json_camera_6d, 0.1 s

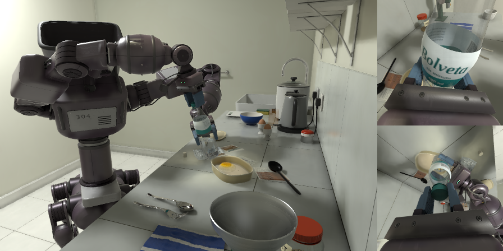R 26 -84 935, 30 88 37, -65 -10 76, 32. L 65 43 976, 10 51 -85, -95 30 6, 60. Camera 449, -2 -97 -26
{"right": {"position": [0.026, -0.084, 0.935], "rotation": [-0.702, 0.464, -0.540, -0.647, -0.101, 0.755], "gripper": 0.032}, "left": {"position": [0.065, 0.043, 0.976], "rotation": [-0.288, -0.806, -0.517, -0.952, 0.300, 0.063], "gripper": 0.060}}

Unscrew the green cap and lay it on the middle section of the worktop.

{"right": {"position": [0.026, -0.085, 0.934], "rotation": [-0.314, 0.459, -0.831, -0.901, 0.133, 0.414], "gripper": 0.025}, "left": {"position": [0.065, 0.042, 0.977], "rotation": [-0.295, -0.805, -0.514, -0.950, 0.304, 0.070], "gripper": 0.057}}
